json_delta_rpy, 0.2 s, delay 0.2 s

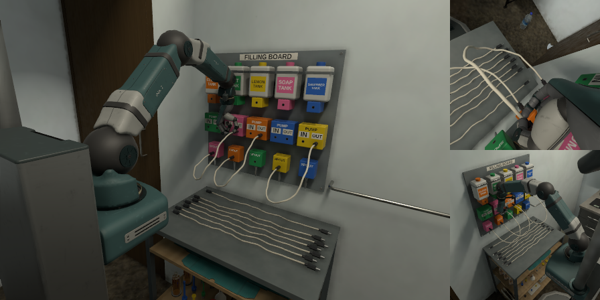R 672 38 353, 20 -58 -79, -1 80 -60, 0, tips 18 35 107, 20 51 108, 6 45 62. Base. Camera -251 -489 591, 82 50 -28, 53 -85 3

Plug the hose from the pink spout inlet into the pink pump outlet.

{"arm": {"position": {"x": 1.1, "y": 0.9, "z": -2.3}, "rotation": {"roll": 0.3, "pitch": -1.7, "yaw": 1.0}}}
